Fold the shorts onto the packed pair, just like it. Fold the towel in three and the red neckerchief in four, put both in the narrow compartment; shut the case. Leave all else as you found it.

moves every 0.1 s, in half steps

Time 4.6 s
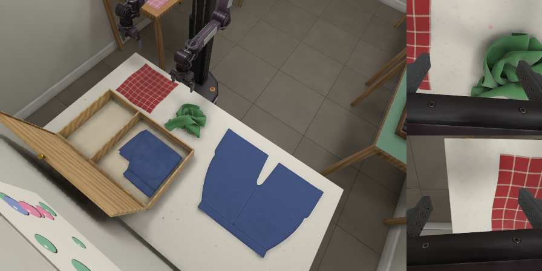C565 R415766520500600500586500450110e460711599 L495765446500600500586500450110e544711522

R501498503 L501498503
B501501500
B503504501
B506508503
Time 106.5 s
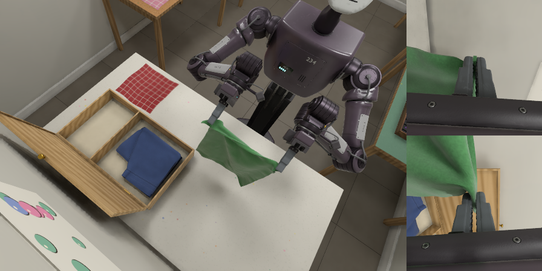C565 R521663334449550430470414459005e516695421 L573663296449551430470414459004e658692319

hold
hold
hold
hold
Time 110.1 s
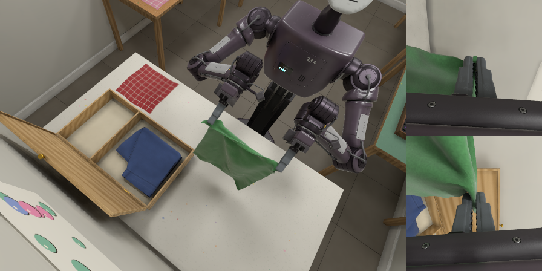C565 R521663334449550430470414459005e516695421 L573663296449551430470414459004e658692319

hold
hold
hold
hold
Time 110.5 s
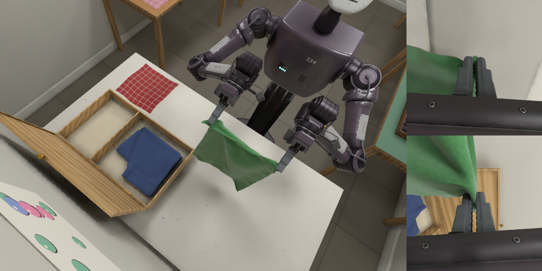C565 R521663334449550430470414459005e516695421 L573663296449551430470414459004e658692319

hold
hold
hold
hold
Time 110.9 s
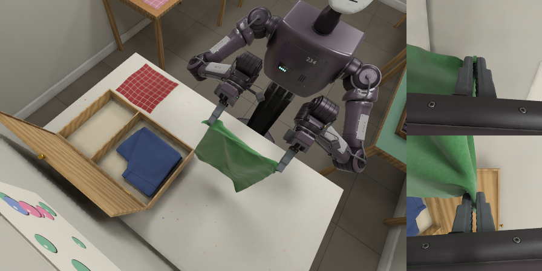C565 R521663334449550430470414459005e516695421 L573663296449551430470414459004e658692319

hold
hold
hold
hold
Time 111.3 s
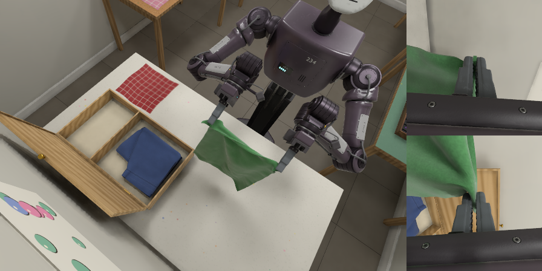C565 R521663334449550430470414459005e516695421 L573663296449551430470414459004e658692319

hold
hold
hold
hold
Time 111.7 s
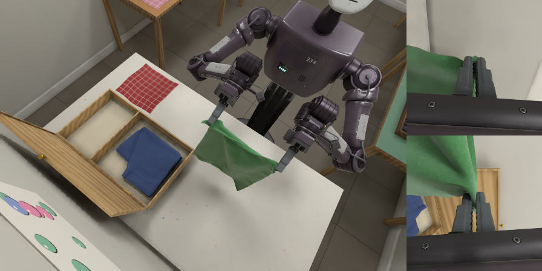C565 R521663334449550430470414459005e516695421 L573663296449551430470414459004e658692319

hold
hold
hold
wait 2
R498502495 L500500496497500501500
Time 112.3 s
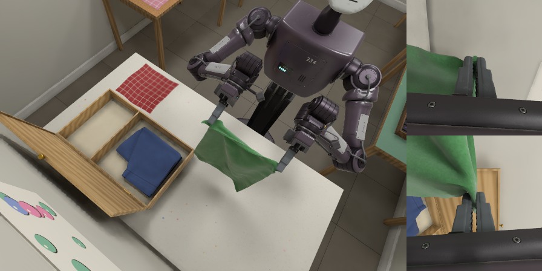C565 R521663334449550430470414459005e516695421 L573663296449551430470414459004e658692319

R495504482497502501500 L498502486
R493510465 L494508468497498501500
R491518451499500502500 L487514454
R486528437 L484522443e449560549
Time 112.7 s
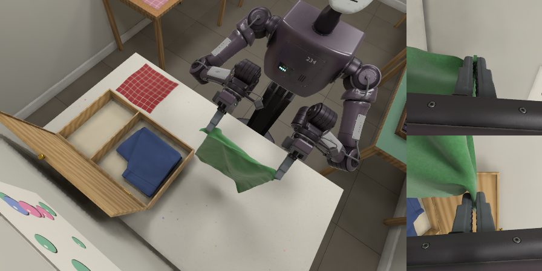C565 R520665326449550430471413459005e520698417 L571665289449550430471413460004e654697322

R483536434497500501500 L480534437e434572570
R482544438 L478546440
R480552446500500500500 L476552450
R482564460503500499500 L478560463501498498500
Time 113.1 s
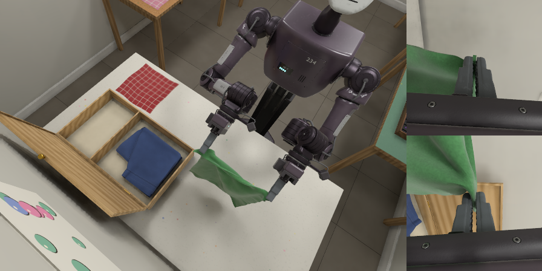C565 R515675311449551430470414459005e532706411 L566675275449550430471413459004e639711339

R488572474504500497500 L486568478504498497500
R504574500504500495500 L503572504504500495500
R523570527507500495500 L520568528507500495500
R535558546509500495500 L533554545508500493500
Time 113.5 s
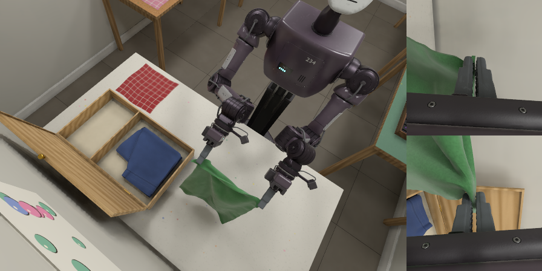C565 R514690309451555432468416456005e539714414 L565690273451555432468416456004e637719352

R542546556510502494500 L540544555508500493500
R544540560511502492500 L542540559510500494500e574498463
R544538560511500492500 L542540561512500493500e581490457
R542542559511500492500 L542542561512500493500e584492470
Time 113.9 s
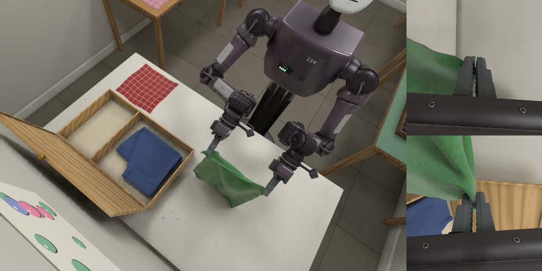C565 R524701323454562437463422450005e529712425 L575701286454562436463422450004e656720345

R542546556511500492500 L542546559511500492500e574496485
R542548556511500492500 L541548558511500492500e564498496
R542550556511500492500 L540550555511500492500e555496501
R538552554511500492500 L538552554511500492500e551498505
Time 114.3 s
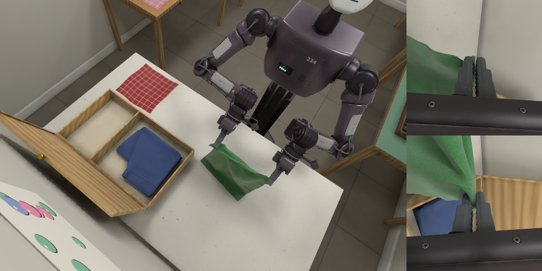C565 R533712335457569441459428444005e522710434 L584712299458569441459428444004e673719343

R536554553511500492500 L536554553511500492500e549504518
R539556553512500493500 L537554552511500492500e547508527
R539554553511500492500 L537554552511500492500
R537554552511500492500 L537554552511500492500
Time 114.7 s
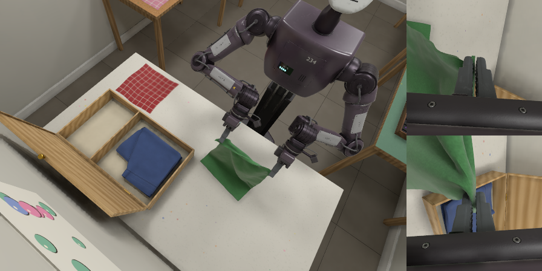C565 R541725346461576447455434439005e519709441 L592725310462576447455435439004e685719347

R539554553511500492500 L536554553511500492500
R539554553512500493500 L536556553512500493500
R539554553513500491500 L537556552512500493500
R539554553512500490500 L537554552511498492500
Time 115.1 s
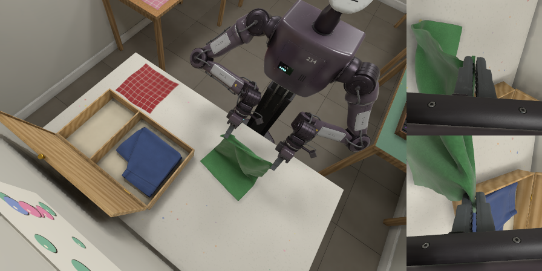C565 R549737358466582454452443434005e518709447 L600737321466582454452443434004e694719353

R539554553512500490500 L539554553512500490500
R538554550513500491500 L537554552514500489500
R538554550513500491500 L536554553514500489500e524504543
R537554552513500491500 L538554550512500490500e524506552
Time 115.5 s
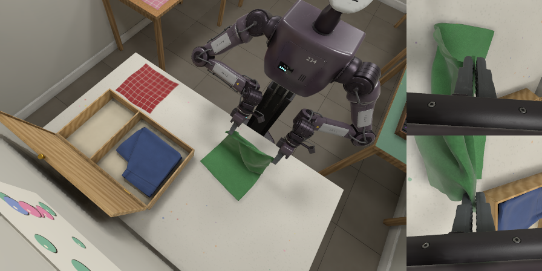C565 R558750369472588462448452429005e520711453 L608750332473588462448453429004e702718360

R539554553514500489500 L537554552513500491500e517510560
R539556553514500489500 L537556552514500489500e518510571
R537554552514500489500 L536556549514500489500e517508584
R533548545513500491500 L532550545512500490500e509508582
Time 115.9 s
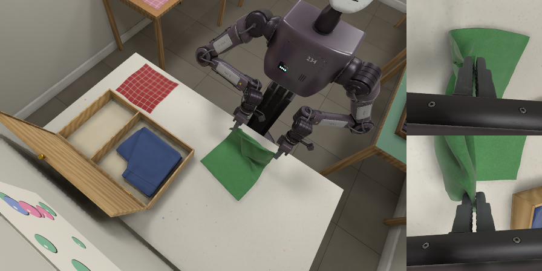C565 R566763380479593471445464425005e526716459 L616762343479594471445465424004e706720377

R528542538511500492500 L528542538511498492500e501506579
R518530527507500495500 L520530528507498495500e498502559
R512518517506500496500 L512518517504500495500e498502535
R505506507 L507508508e500502513
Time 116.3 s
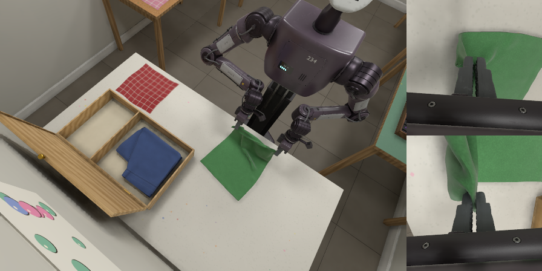C565 R570770386483596477444471422005e532719464 L620769350483596477444471422003e706720391

L504502502e499502502
Le501502498
hold
R503500504
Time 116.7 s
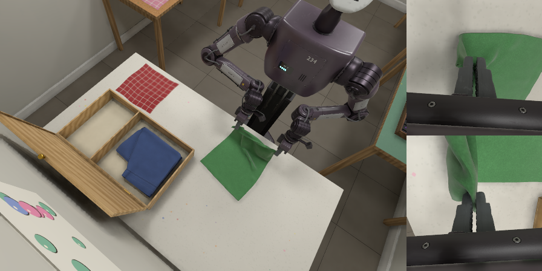C565 R570770386483596477444472422005e532719464 L621770350484596477444472422003e706720391

hold
hold
hold
hold
hold
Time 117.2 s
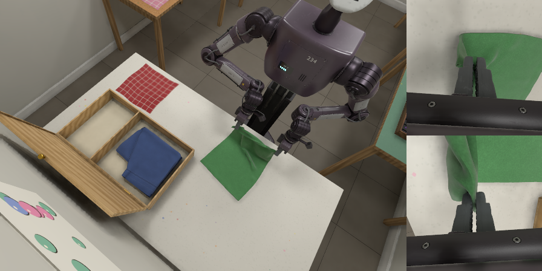C565 R570770386483596477444472422005e532719464 L621770350484596477444472422003e706720390

B498501498
B490507490
B479517479
B468526468
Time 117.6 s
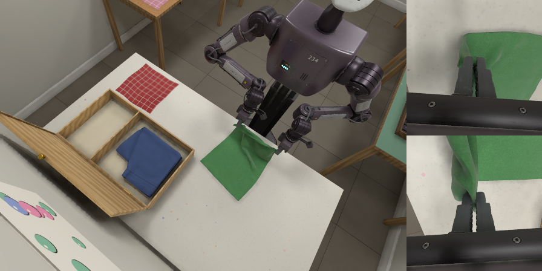C565 R575771391483596478440472425005e538719469 L623770352483596478440472425003e710720389

B463530463
B464528465
B472522473
B484512484
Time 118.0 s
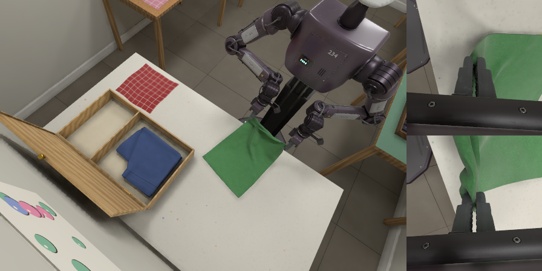C565 R592769401480596480434471431005e562719483 L636770359480596479434471431003e724720386

L487502496
hold
hold
hold
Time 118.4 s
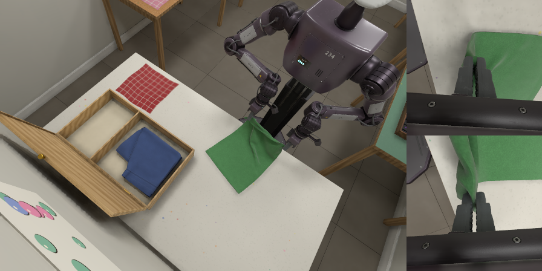C565 R589770401481596480433472431005e563719484 L633770358481596480433472431003e724721385

hold
hold
hold
hold
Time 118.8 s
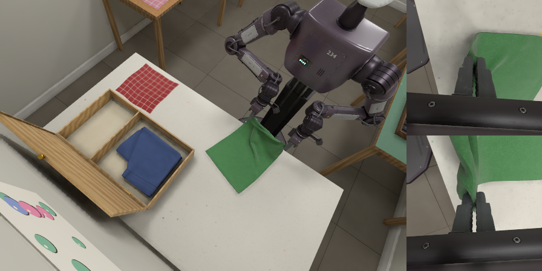C565 R590770401480596480433472431005e563719484 L635770358481596480433472431003e725720386

hold
hold
hold
hold
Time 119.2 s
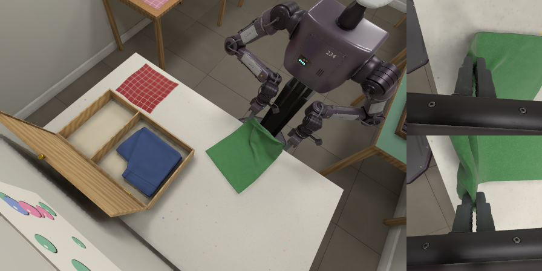C565 R590770401480596480433472431005e563719484 L634770358481596480433472431003e725720386

hold
hold
Le513490497
Le521486497
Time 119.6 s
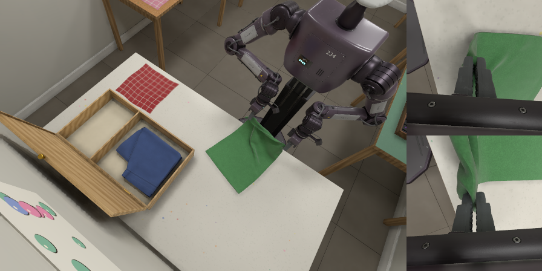C565 R590770401480596480433472431005e563719484 L634770358481596479433472431003e726720385

Le520486501
hold
Le513490506
Re512502517
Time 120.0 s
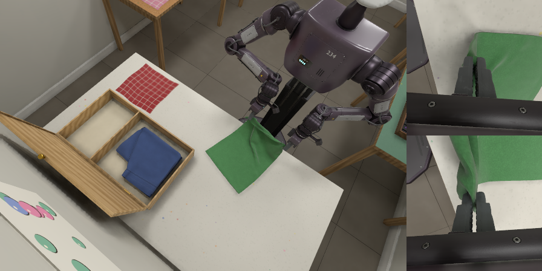C565 R590770401480596480433472431005e563719484 L635770358481596480433472431003e729717385

Re518502531
Re520500532
Re521500530
Re522500528
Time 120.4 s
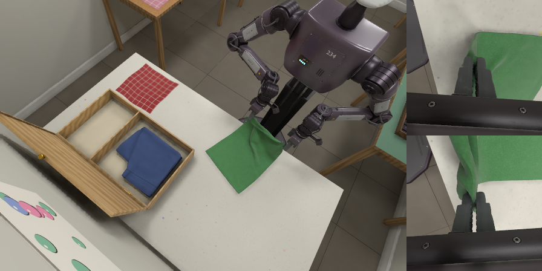C565 R590770401480596480433472431005e567719490 L634770358481596480433472431003e730717385

Re523500527
Re522502524
Re521502521
Re522502520
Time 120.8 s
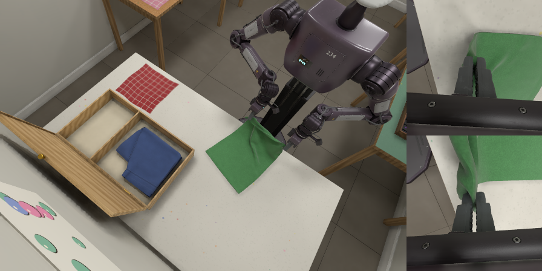C565 R590770401480596480433472431005e571719495 L634770358481596480433472431003e730717385

R499492497 L499492497
R493484492497500501500 L495484493499500502500
R486470482496500503500 L486470482496500503500
R477456473496500505500 L478456472493500505500
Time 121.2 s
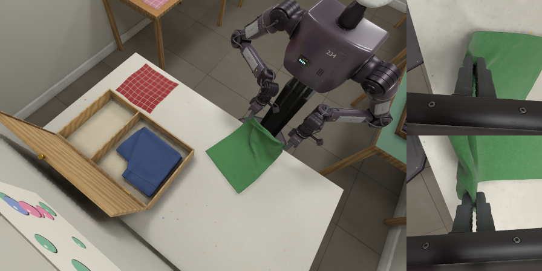C565 R587765398479595478434470431005e572720496 L632765355479595477434469431003e729717381

R469442463493500505500 L473442464494500508500
R465434458491500509500 L468434460494500508500
R465430458491500509500e497512465 L467430459489500508500
R462430455488498510500e506516465 L465430458489498508500
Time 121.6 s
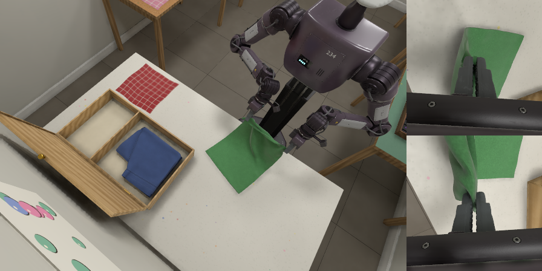C565 R579751388474592472437461433005e572722489 L625751346474592471437461433003e724718371

R464432456488498510500e500514460 L467432459490498511500
R463430457488500510500e492508454 L467430459490498511500
R463430457488498510500e488506452 L467430459488498510500
R461430456488498512500e487504449 L467430459488498512500e460512476
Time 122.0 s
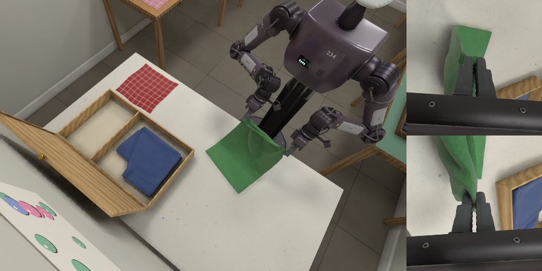C565 R571735378468587464441451435005e571725479 L617735336467587464441451435004e716721363

R461430456487498514500e487502449 L468430462488498512500e460512482
R463430457488498512500e489500450 L468428462486498511500e457508474
R463430457486498511500e487496449 L468430462486498511500e453504468
R464430456485498513500e489494450 L466432461488496512500
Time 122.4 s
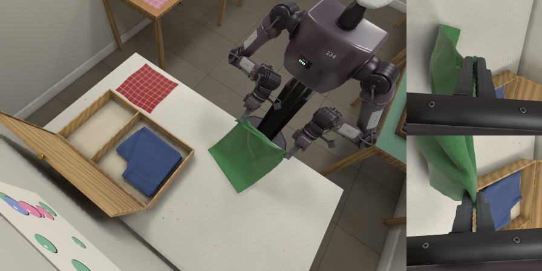C565 R562720368461580455447441440005e569725468 L609720327461581455446441440004e706723357

R462432455487498514500e490494448 L465432458487496514500
R460434454488496512500e492492449 L465434458487498514500
R460436454486496511500 L465436458486498511500
R459436453485496513500 L465436458486496511500
